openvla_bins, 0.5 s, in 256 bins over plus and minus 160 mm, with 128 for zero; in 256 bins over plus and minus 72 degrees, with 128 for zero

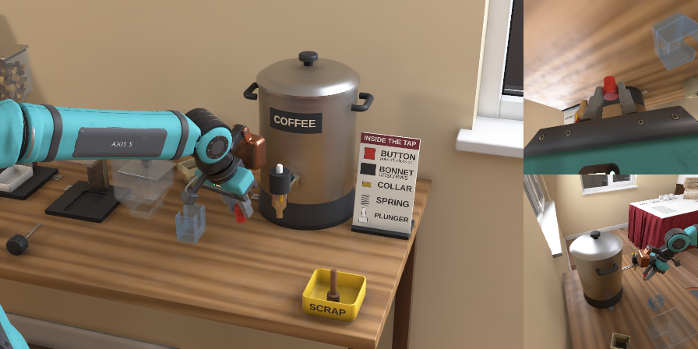R -43 69 1697, 28 62 73, -81 -25 52, 26. Base. Camera 1731, -2 -89 -46

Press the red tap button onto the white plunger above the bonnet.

158 52 87 128 128 128 0 128 128 128
